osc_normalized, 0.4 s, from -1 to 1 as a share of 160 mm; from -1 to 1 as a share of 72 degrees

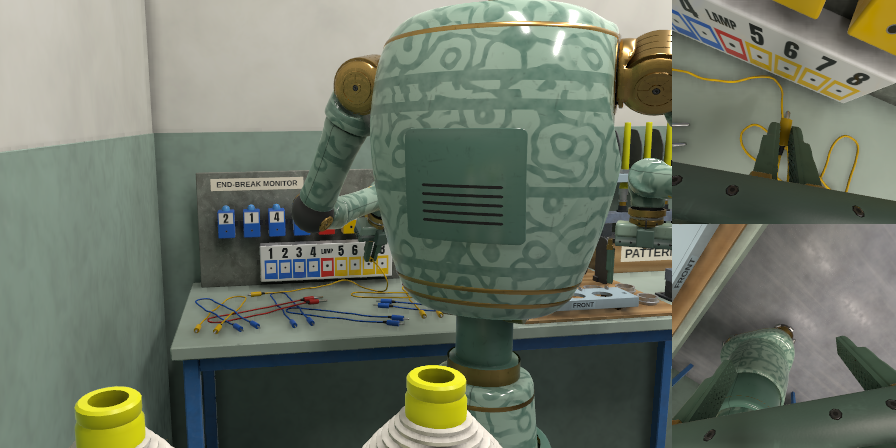R 362 -242 133, 0 0 -100, 0 -100 0, 110. L 470 423 103, 34 36 -87, 71 -70 -1, 11. Base. Camera -1039 -239 470, 88 45 -17, 45 -89 -1

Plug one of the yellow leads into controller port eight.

[0.000, 0.000, 0.000, 0.000, 0.000, 0.000, -1.00, 0.318, -0.124, -0.152, 0.000, -0.004, -0.111, 1.00, 0.000, 0.000, 0.000]
